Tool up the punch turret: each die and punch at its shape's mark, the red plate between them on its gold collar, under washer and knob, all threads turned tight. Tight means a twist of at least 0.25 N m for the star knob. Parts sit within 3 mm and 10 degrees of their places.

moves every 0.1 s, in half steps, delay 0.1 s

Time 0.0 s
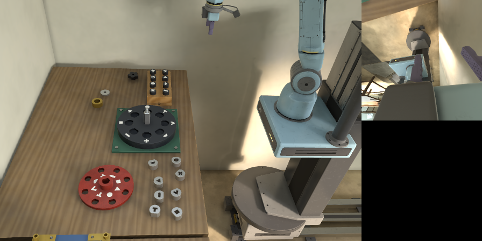C541 R540649561500600499494501600072e614574535

hold
R500494500
R500480500e500482500
R500464500e500464500
R500454500e500456500
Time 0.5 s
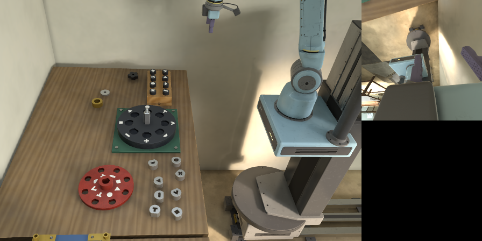C541 R540644561500600499494501600072e615570534

R500454500e502458499
R500458500e500458500
R500472500e496462501
hold
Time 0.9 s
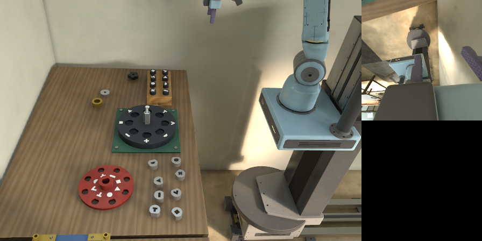C541 R540636561500600499494501600072e614561534

hold
hold
hold
hold
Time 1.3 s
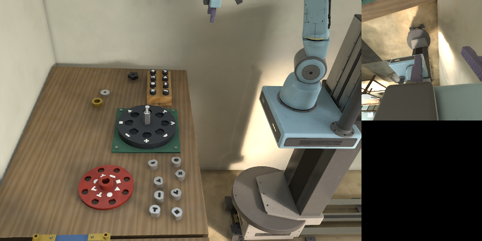C541 R540636561500600499494501600072e614561535

R500500500 B500500502
B500500513
B500500531
B500500548
B500500557
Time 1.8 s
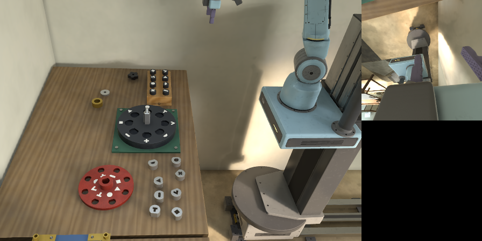C541 R539636554500600499488501599072e614561531

B500500558
B500500552
B500500539
B500500522
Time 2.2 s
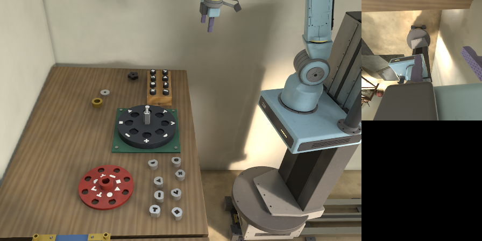C541 R536636534500600499472501596072e614561525

hold
hold
hold
hold
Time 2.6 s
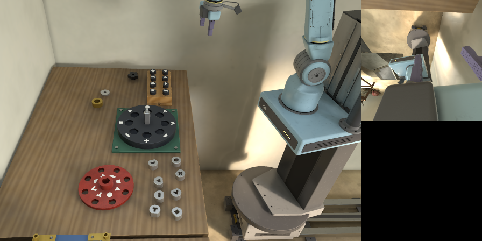C541 R536636532500600499470501595072e614561525

R500500498500500500466
R496500492
R489500478502500500500
R476500449
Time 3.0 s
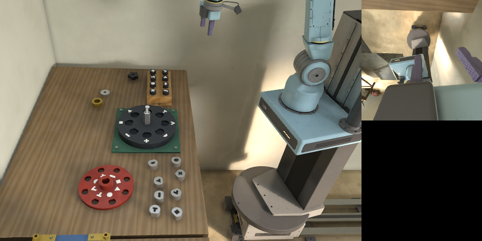C541 R535636531500600499470501595052e613561524

R461500419500498500500
R451500398
R446502388500498500500
R444502382
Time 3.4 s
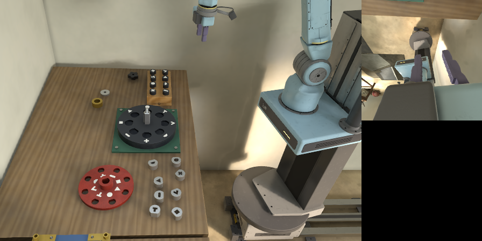C541 R527635512500600500469500595038e604564519

R444506380
R446520382500498502500
R446540386
R450564396500498500500
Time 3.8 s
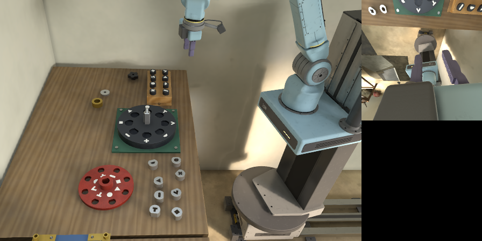C541 R515639486500600500468499595038e590572508

R455584405
R459594411
R461598413
R459600415498498502500
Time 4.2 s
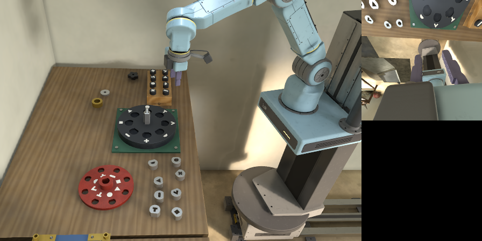C541 R505657465500600501467500594038e575585496

R459598417
R459598417500498500500
R459602417
R464610427
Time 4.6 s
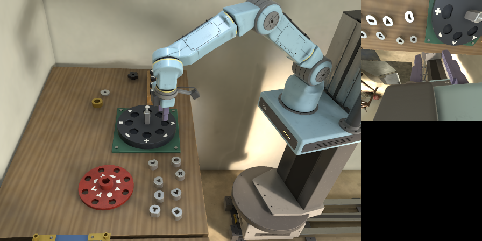C541 R497678446501600500465500594038e563606483

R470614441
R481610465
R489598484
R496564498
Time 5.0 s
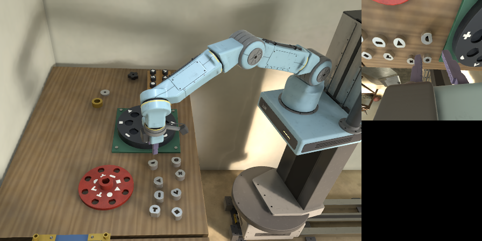C541 R492702435501600501465500594038e557625475

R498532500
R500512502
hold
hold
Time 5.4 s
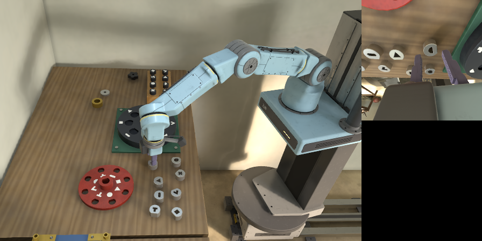C541 R491709435500600500466500594038e556628475

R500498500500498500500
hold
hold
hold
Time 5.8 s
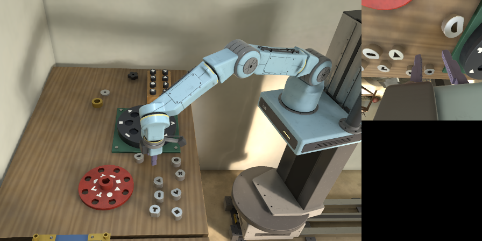C541 R491709435500600500465500594038e556627475

R494486514500500500504
R489468526
R489440524
R494422512
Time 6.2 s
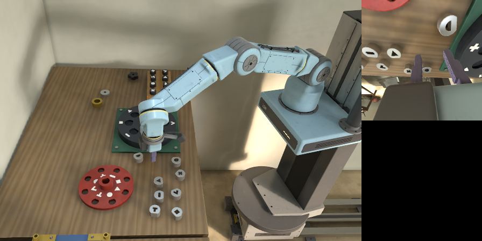C541 R490704439500600500465500594042e556623477

R498430506
R500458504
R500484500
hold
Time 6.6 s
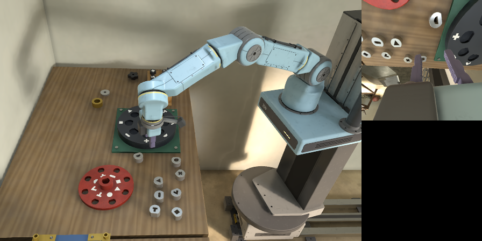C541 R490692440500600500465500594042e558618479

hold
hold
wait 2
R504500492500492500500
R511500478500480500500
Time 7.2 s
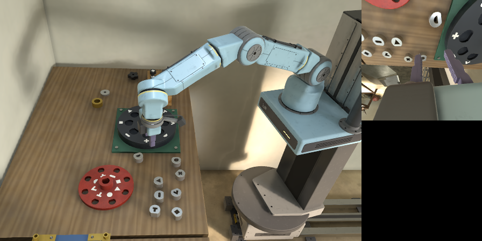C541 R490692440500600500464500593042e558618478

R530500449500452500500
R547500418500424500500
R561500396500404500500
R566502388500392500500
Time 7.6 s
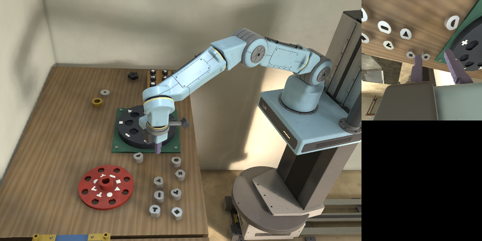C541 R497692426500600500428500570042e561619472

R568508386500388498500
R566520388500392498500
R559542400500404500500
R547560422500424500500
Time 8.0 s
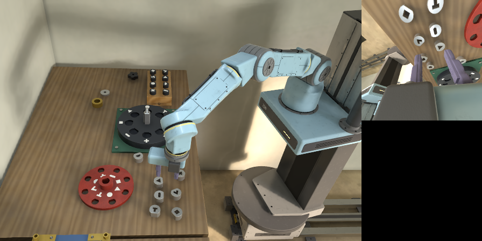C541 R512695402500600500400500495042e567629459

R528568453500452500500
R511564480498480500500
R502544494498494500500
R498524498
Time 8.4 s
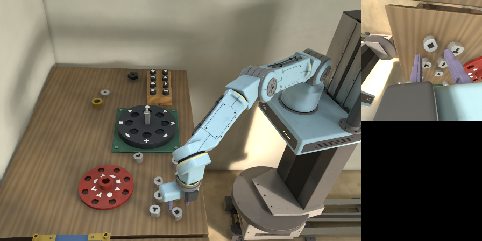C541 R518708393500600500406500465042e568639455

R500510500
hold
hold
hold
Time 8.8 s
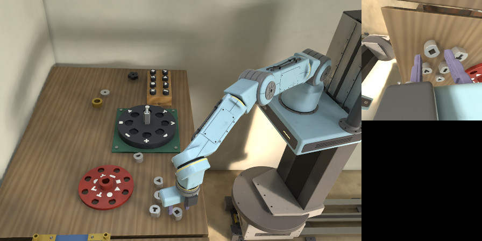C541 R517710393500600500406500465042e567639454

hold
R498500498500508500500
R498500498500522500500
R498500494500548500500
R498502490500570500500
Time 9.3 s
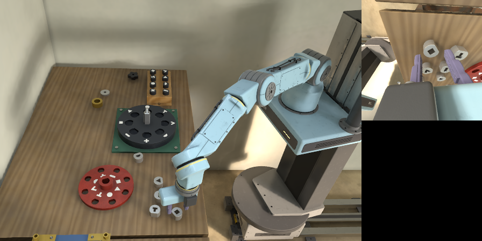C541 R517710392500600500403500477042e568641453

R498510490500570500500
R498518492500558500500
R498520496500534502500
R500524498500512500500
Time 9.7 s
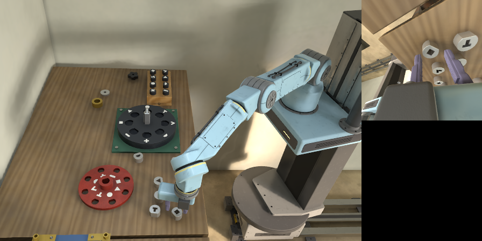C541 R517713390500600500403500524042e569646451

R498518500500502500500
R498512500500500500460
R498506502500500500460
R498502500500500500461
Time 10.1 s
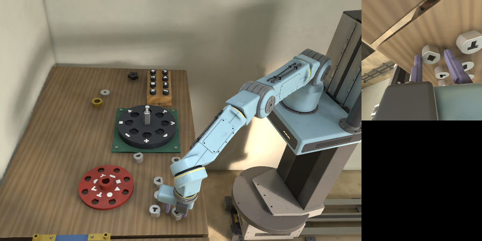C541 R516716390500600500404500526034e569649451

hold
R500498500
R500488502500502500500
R496472508500508500500
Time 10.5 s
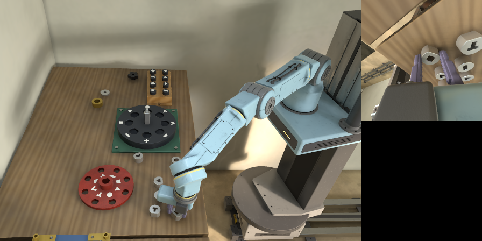C541 R516716391500600500404500527033e569648451

R485444527500528500500
R474424549500552500500
R460432573500578502500
R451454592500600502500
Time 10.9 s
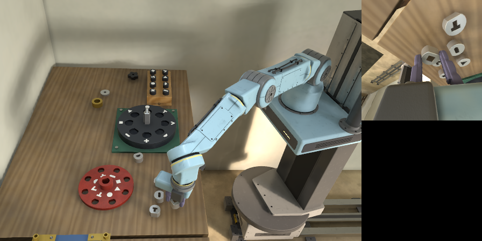C541 R512704398500600500415500553033e566633458

R447478598500608500500
R445492602500610500500
R445500602500612500500
R445498600500610500500
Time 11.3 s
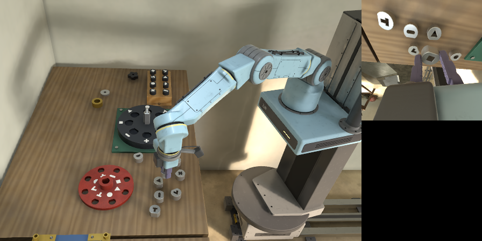C541 R500700420500600500480500598033e562624468

R445498600500610502500
R447500598500610502500e477492541
R445498600500612500500
R445498602500610500500
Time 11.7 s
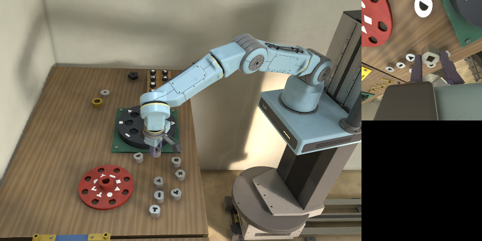C541 R488700441500600500560500580033e557622476

R447500600500610500500
R445500600500610502500
R445500600500610502500
R445498598500610502500
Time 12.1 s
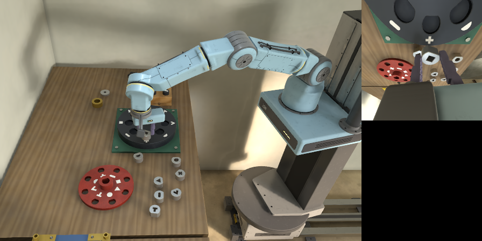C541 R476700463500600500600500509033e551626484

R445498598500608502500
R449500592500602502500
R461502575500584500500
R472506555500560500500
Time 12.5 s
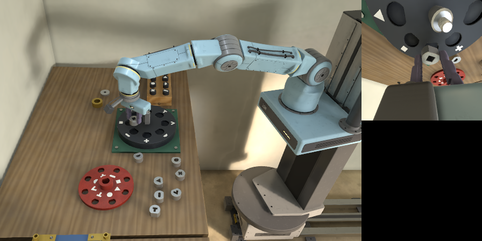C541 R465699484500600500576500435033e544636494

R485512527500532502500
R494516510500512502500
R498512500
R500508500
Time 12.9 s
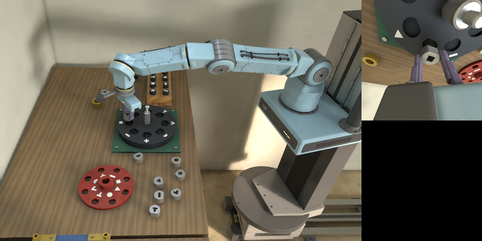C541 R462702489500600500561500421033e543640497

hold
hold
hold
hold
R502500500
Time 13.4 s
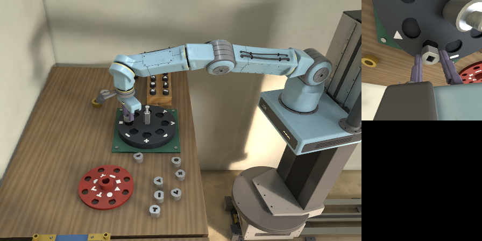C541 R462703489500600500561500421033e543640497

R504502498
R504510498498500498500
R502518498
R500522500500500500500
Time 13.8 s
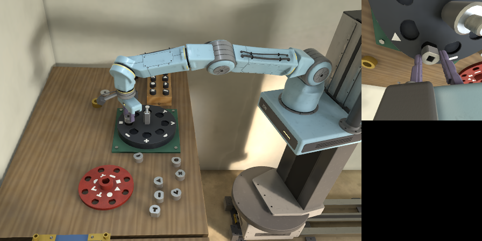C541 R463705489501600499561499421033e543641497

R500522500
R500516500
R500512500
hold
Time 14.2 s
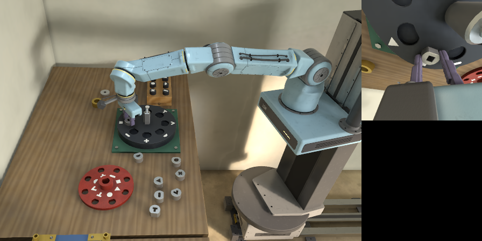C541 R463709489500600499561499421033e543642496

hold
R500502500500500500510
R500502500500500500506
hold
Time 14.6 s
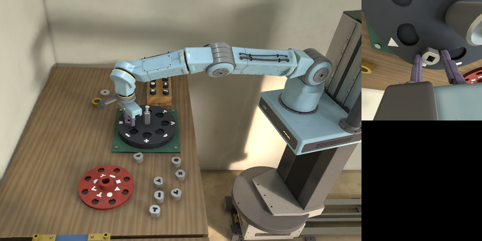C541 R463709489500600499561499421039e543642496

hold
R500492500
R500482500
R502468490500502500500
R509462474500504500500
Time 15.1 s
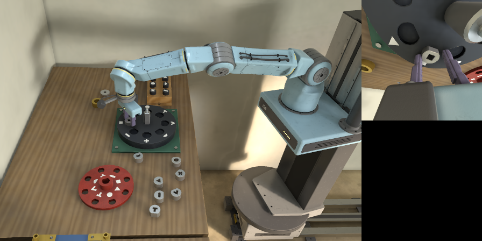C541 R463707489500600499561499421039e543640496

R518468443500506500500
R529484413500510500500
R534498393502514500500
R538504383500514500500
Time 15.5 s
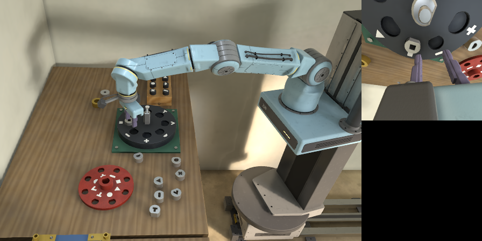C541 R468701474500600499556499417039e548636485

R534512393500514500500
R529522415500512500500
R520532441
R509536472500502500500
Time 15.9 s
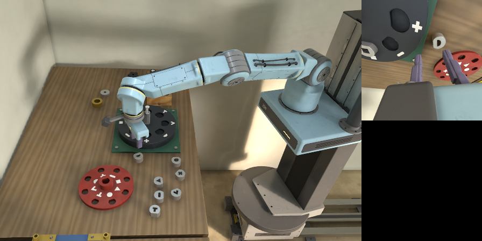C541 R475705453501600500548499412039e552640475

R502530490
R500518498
R500506500
hold
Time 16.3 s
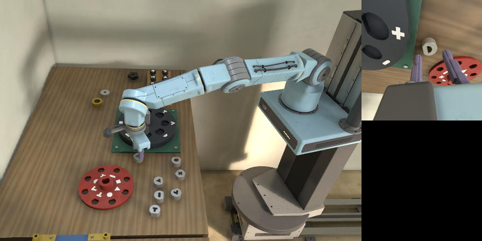C541 R476710450501600500548499412039e552643474

hold
hold
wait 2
R502504500
R504508500500502500500
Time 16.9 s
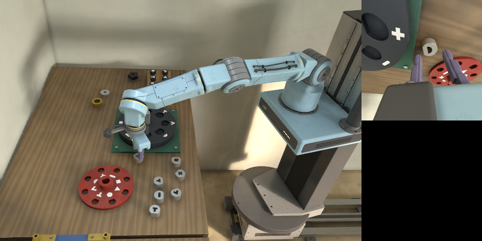C541 R476711451501600500548499412039e552643474

R504514500
R502518500
R500522500
R500522498
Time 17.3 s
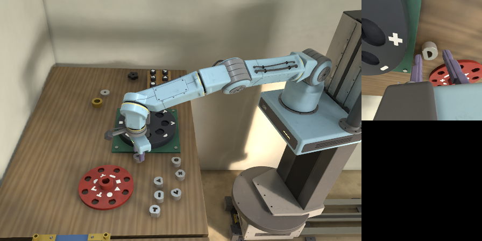C541 R476714450501600500547499412039e552644474

R500518500
R500510500500500502461
hold
R502500498500500500500
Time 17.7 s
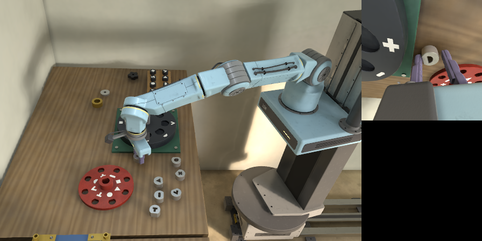C541 R476717450500600500547500412030e552645473

hold
hold
hold
R500496500
R500486502
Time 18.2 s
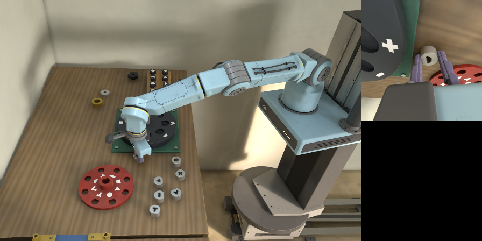C541 R476717450500600500547500412030e552645473

R504472508500498500500
R517448527500490500500
R530428545500482500500
R540428563500476498500
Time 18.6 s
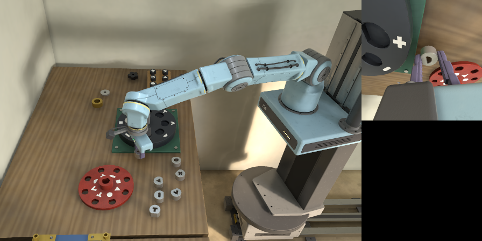C541 R478709454500600500551500414030e556630473

R549448578500470498500
R551468586500468498500
R549490578500472498500
R540512563500476498500
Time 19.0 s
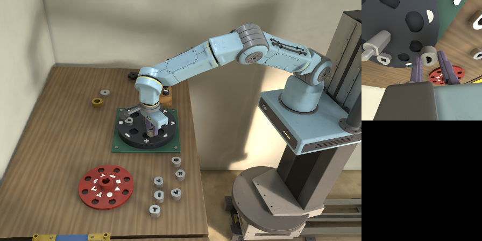C541 R488699471500600499569500427030e562610479

R523526537500486500500
R508526514
R502520502
R500510500
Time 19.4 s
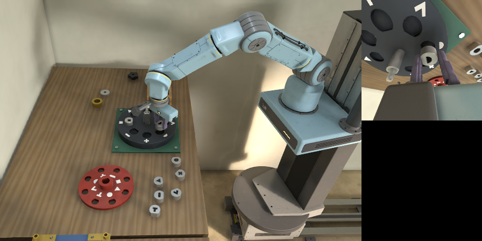C541 R493704477500600499575500433030e562609481

hold
R500500500
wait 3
R498502500
R496506498
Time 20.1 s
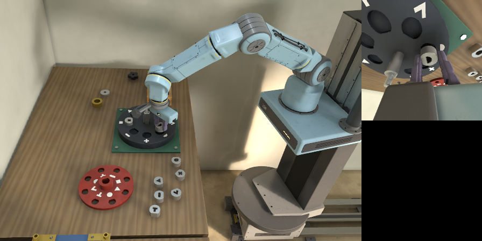C541 R493705478500600499575500433030e561609481

R496516498
R498522500
R500520500
R500516500
